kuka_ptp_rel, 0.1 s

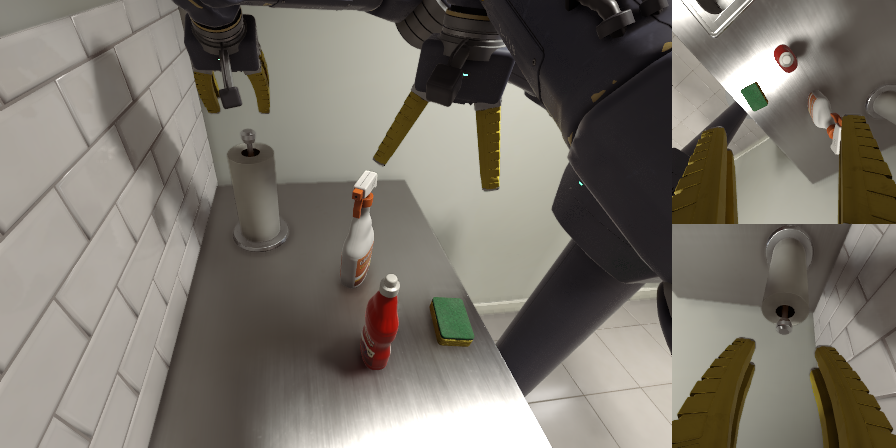R joints 114 -7 -129 30 155 -135 -20, 765 -143 1279, 5 -56 -83, 100 8 0, 64. L joints 105 25 -72 108 -122 139 -80, 476 76 1272, 0 0 -100, 90 -44 0, 110. Camera 641 435 1486, -8 -76 -65, -100 6 5

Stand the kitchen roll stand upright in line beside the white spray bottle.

R: PTP_REL {A1 -0.08, A2 -0.13, A3 -0.06, A4 -0.17, A5 -0.03, A6 -0.23, A7 -0.01}
R: GRIP(63.4)
L: GRIP(109.8)
